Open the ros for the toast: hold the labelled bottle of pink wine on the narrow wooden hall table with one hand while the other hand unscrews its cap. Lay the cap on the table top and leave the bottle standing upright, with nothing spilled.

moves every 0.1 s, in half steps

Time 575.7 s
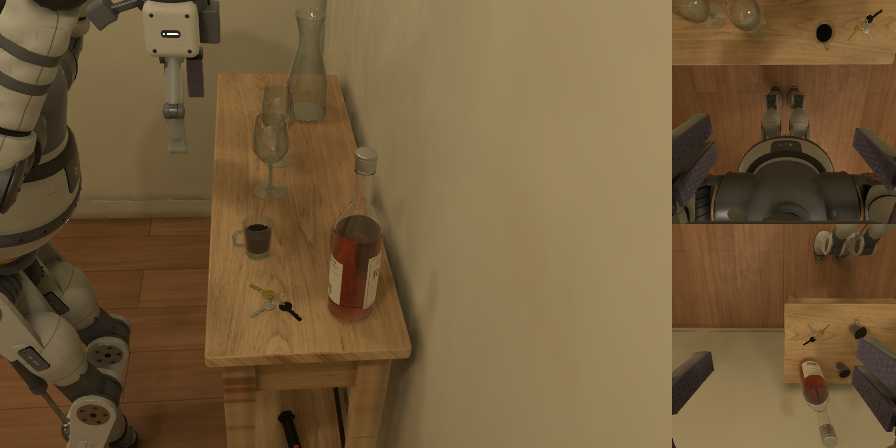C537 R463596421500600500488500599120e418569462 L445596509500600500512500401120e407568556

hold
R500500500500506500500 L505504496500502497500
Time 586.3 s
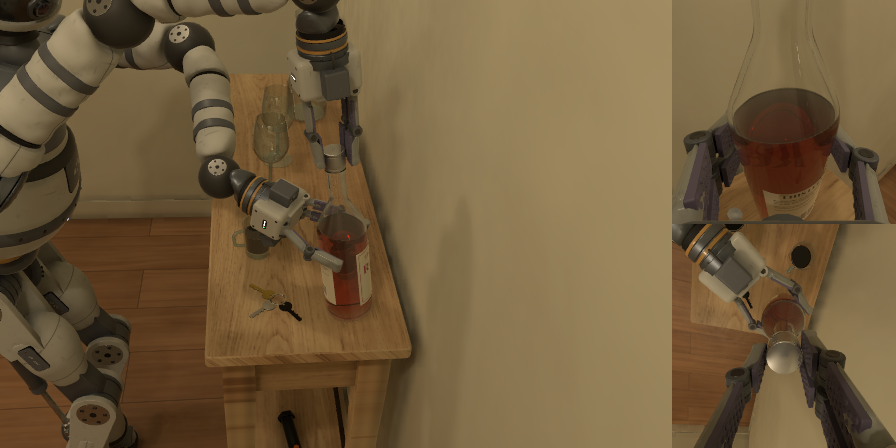C537 R507620451515599501589486543031e435582465 L514661451588520457455507411074e443622533

R502502499483398497500
R500504500483396497500
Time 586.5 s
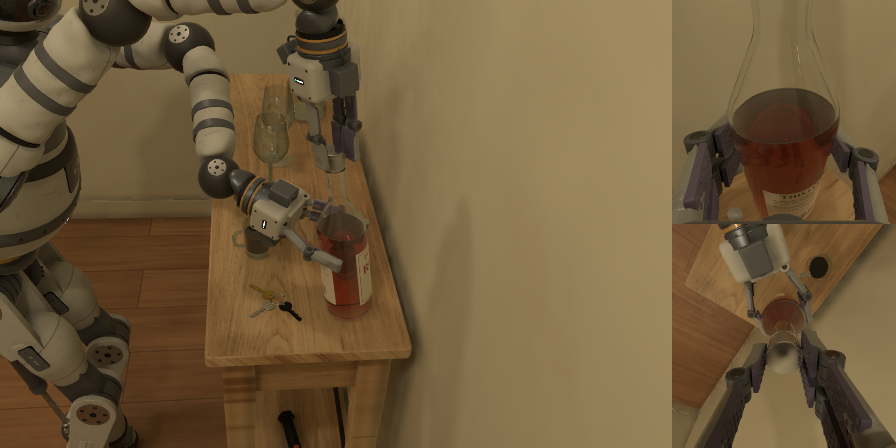C537 R507620451515599501574488567031e435581464 L514661451588520457455508411074e443622533

R502504499483398497500
R502504499484396499500
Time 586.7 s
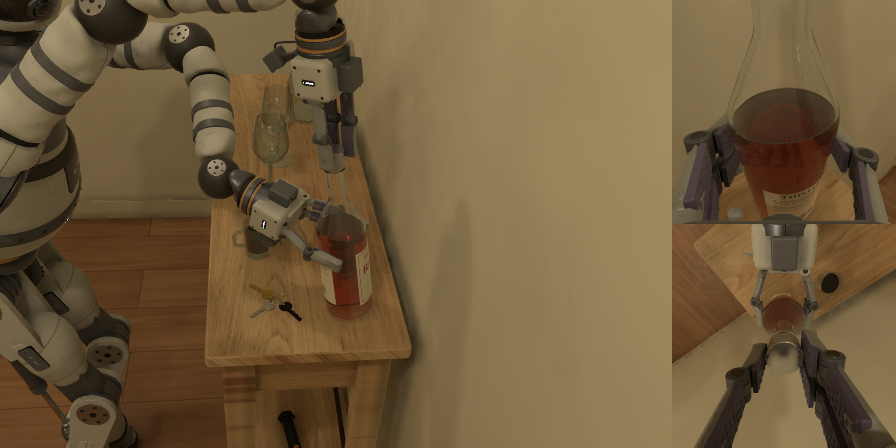C537 R507620451516599501536493593031e434580463 L514661451588519457455508411074e443622533

R502504499483396500500
R502504499484396499500e495496494
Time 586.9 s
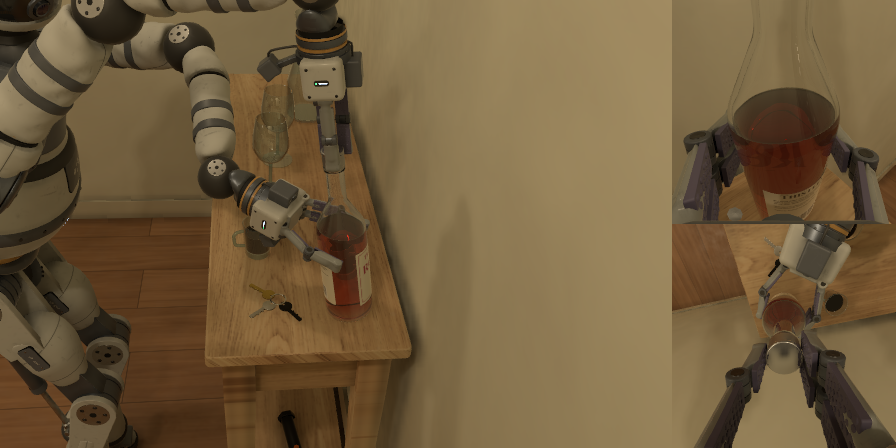C537 R507620451516599501499499600031e434579461 L514661451588520457455508411074e443622533

R502504499484396499500
R500504497484398499500
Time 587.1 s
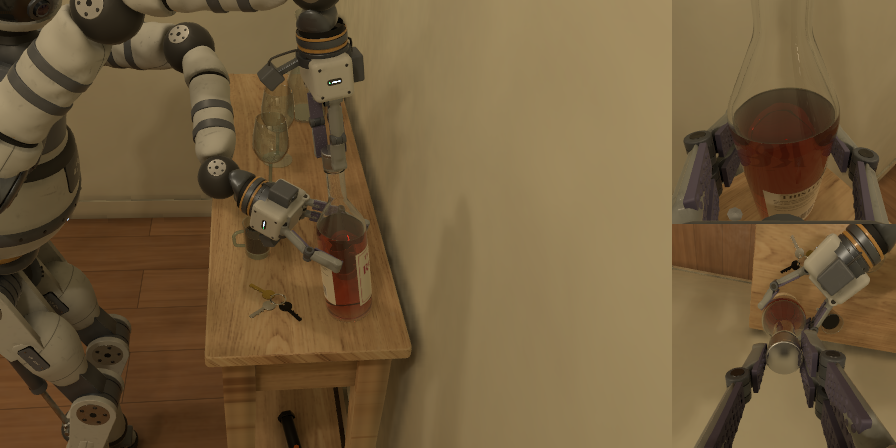C537 R507620451515599501463505593031e434579460 L514661451588520457455508411074e443622533

R500504497483398497500
R500504497483396497500
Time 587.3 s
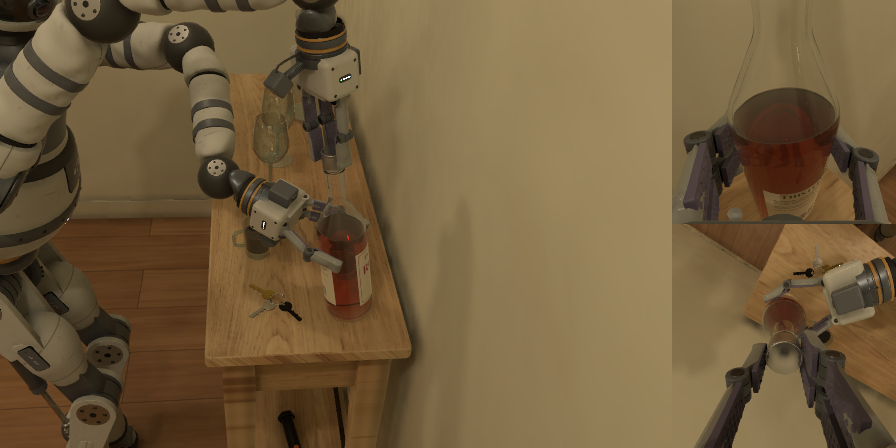C537 R507620451516599501439508579031e433578458 L514661451588520457455509411074e443622533

R502504499482396498500
R503504498483398500500
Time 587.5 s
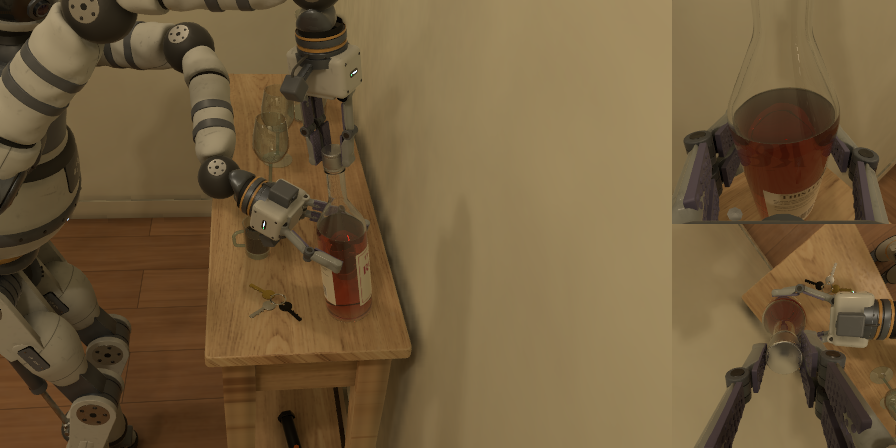C537 R507620451516599501414513550031e432577456 L514661451588520457455508411074e443621533

R502504496484398499500
R502504496484396499500
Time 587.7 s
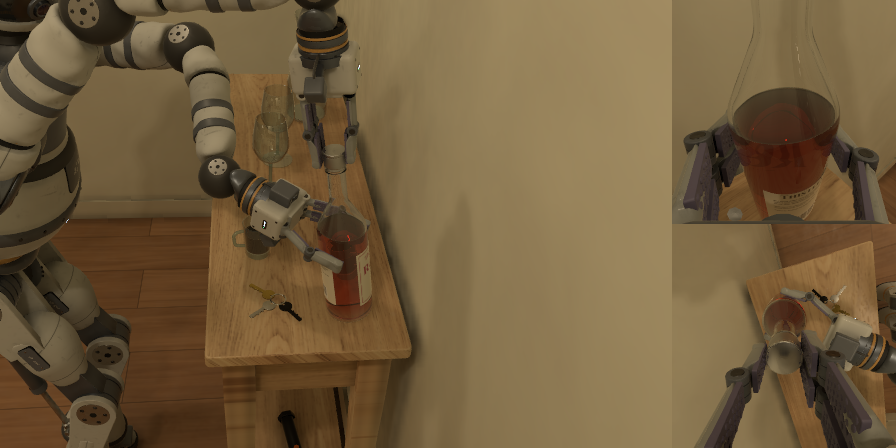C537 R507620451515599501401515506031e432576454 L514661450588521457455508411074e443621533

R500504497483396497500
R500504497483396497500e495494486
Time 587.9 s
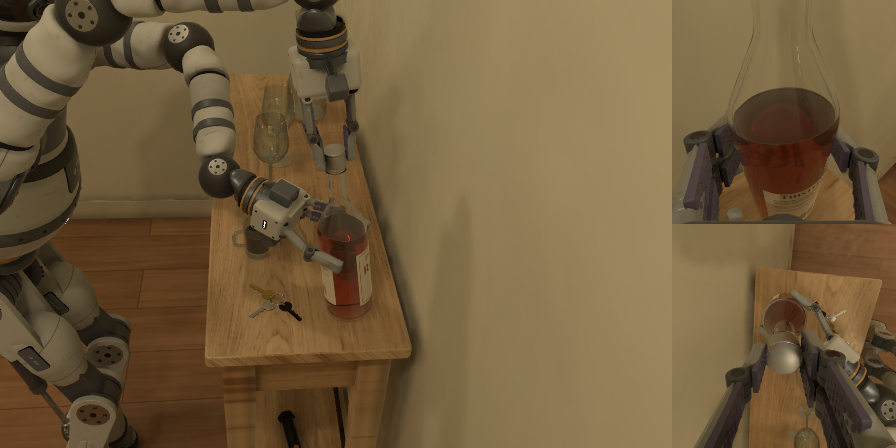C537 R507620451515599501404515478031e432576452 L514661450588521457455508411074e443621533

R502504496483398497500
R502504496484408499500
